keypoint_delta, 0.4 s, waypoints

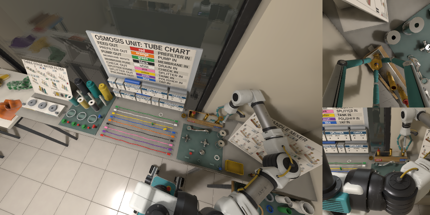R 444 885 426, 1 100 2, -99 1 -16, 37, tips 0 -25 199, 20 13 200, -22 12 199. Base. Camera 971, 0 86 51, 100 1 0

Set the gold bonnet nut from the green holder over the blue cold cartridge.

R501499500477500531521501469t500503501i499498500m503499500 B500500500
